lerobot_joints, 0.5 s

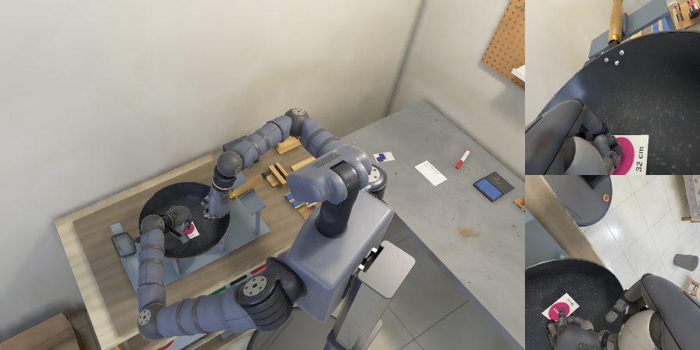R joints 85 19 -79 111 -98 79 98, 454 52 320, 68 22 -70, -73 32 -61, 4, tips 15 33 124, 16 60 125, 6 44 74, -10 40 66, -21 40 59. L joints 52 36 -64 85 91 -54 -47, 547 75 133, 3 -14 -99, -20 97 -14, 0, tips 21 -44 80, 18 -47 124, 6 -44 74, -10 -40 66, -22 -39 60. Torso joints 772. Base. Camera -169 549 1478, 39 -49 -78, -77 -64 2
{"right_j1.pos": 85.2, "right_j2.pos": 19.5, "right_j3.pos": -79.0, "right_j4.pos": 111.4, "right_j5.pos": -97.6, "right_j6.pos": 78.6, "right_j7.pos": 97.9, "right_grip.pos": 4, "right_thumb_x.pos": 15.5, "right_thumb_y.pos": 32.8, "right_thumb_z.pos": 124.2, "right_index_x.pos": 15.6, "right_index_y.pos": 59.9, "right_index_z.pos": 125.0, "right_middle_x.pos": 6.3, "right_middle_y.pos": 43.6, "right_middle_z.pos": 74.3, "right_ring_x.pos": -9.7, "right_ring_y.pos": 40.0, "right_ring_z.pos": 66.0, "right_little_x.pos": -21.1, "right_little_y.pos": 39.5, "right_little_z.pos": 59.3, "left_j1.pos": 52.1, "left_j2.pos": 35.5, "left_j3.pos": -64.0, "left_j4.pos": 84.7, "left_j5.pos": 91.1, "left_j6.pos": -54.1, "left_j7.pos": -46.7, "left_grip.pos": 0, "left_thumb_x.pos": 21.0, "left_thumb_y.pos": -44.2, "left_thumb_z.pos": 80.4, "left_index_x.pos": 17.6, "left_index_y.pos": -47.1, "left_index_z.pos": 124.3, "left_middle_x.pos": 6.3, "left_middle_y.pos": -43.6, "left_middle_z.pos": 74.3, "left_ring_x.pos": -9.8, "left_ring_y.pos": -40.1, "left_ring_z.pos": 66.2, "left_little_x.pos": -22.0, "left_little_y.pos": -38.7, "left_little_z.pos": 59.6, "t1.pos": 772.2, "forward.pos": 0.0, "left.pos": 0.0, "turn_left.pos": 0.0}

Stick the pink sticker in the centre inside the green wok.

{"right_j1.pos": 85.2, "right_j2.pos": 19.4, "right_j3.pos": -79.1, "right_j4.pos": 111.3, "right_j5.pos": -97.6, "right_j6.pos": 78.6, "right_j7.pos": 97.9, "right_grip.pos": 4, "right_thumb_x.pos": 15.5, "right_thumb_y.pos": 32.5, "right_thumb_z.pos": 124.1, "right_index_x.pos": 15.0, "right_index_y.pos": 60.7, "right_index_z.pos": 125.8, "right_middle_x.pos": 6.3, "right_middle_y.pos": 43.9, "right_middle_z.pos": 74.1, "right_ring_x.pos": -9.8, "right_ring_y.pos": 39.9, "right_ring_z.pos": 65.9, "right_little_x.pos": -21.8, "right_little_y.pos": 39.6, "right_little_z.pos": 58.9, "left_j1.pos": 51.5, "left_j2.pos": 35.3, "left_j3.pos": -63.9, "left_j4.pos": 84.0, "left_j5.pos": 91.2, "left_j6.pos": -53.7, "left_j7.pos": -47.5, "left_grip.pos": 0, "left_thumb_x.pos": 20.9, "left_thumb_y.pos": -44.3, "left_thumb_z.pos": 80.5, "left_index_x.pos": 17.4, "left_index_y.pos": -47.4, "left_index_z.pos": 124.8, "left_middle_x.pos": 6.3, "left_middle_y.pos": -44.0, "left_middle_z.pos": 74.4, "left_ring_x.pos": -9.8, "left_ring_y.pos": -40.1, "left_ring_z.pos": 66.1, "left_little_x.pos": -22.2, "left_little_y.pos": -39.1, "left_little_z.pos": 60.4, "t1.pos": 772.2, "forward.pos": 0.0, "left.pos": 0.0, "turn_left.pos": 0.0}
